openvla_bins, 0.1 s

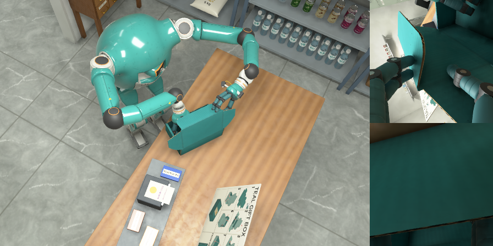R 4 55 1704, 20 77 61, 94 -33 11, 40, tips 0 -29 146, 12 28 147, -12 28 147. L 154 -54 1569, -63 78 -2, 43 37 82, 48, tips 0 32 145, 12 -32 147, -12 -34 147. Base. Camera 1572, 4 -44 -89

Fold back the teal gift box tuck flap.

128 128 128 128 128 128 82 128 128 128 128 128 128 128 128 128 129 125 117 121 133 125 73 128 128 128 128 128 128 128 129 128 128 128 128
